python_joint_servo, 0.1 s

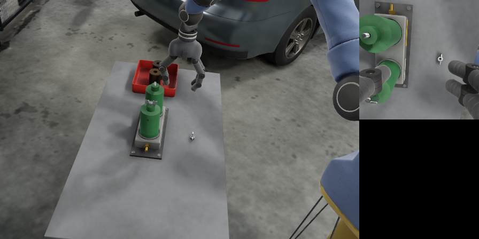R joints 12 126 -18 122 -68 26 -36, 460 -655 243, 1 -1 -100, -90 43 -2, 80, tips 0 -52 177, 15 50 178, -15 50 178. Torso joints 597. Base. Camera 926 240 928, -36 -67 -65, -91 39 10
arm.servo_j([0.213, 2.192, -0.308, 2.131, -1.181, 0.455, -0.636])
arm.gripper.move(0.080)
arm.move_thumb(0.000, -0.052, 0.177)
arm.move_index(0.015, 0.050, 0.178)
arm.move_middle(-0.015, 0.050, 0.178)
torso.move(0.597)
base.move(0.000, 0.000, 0.000)

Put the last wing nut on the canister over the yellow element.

arm.servo_j([0.244, 2.149, -0.355, 2.227, -1.162, 0.383, -0.564])
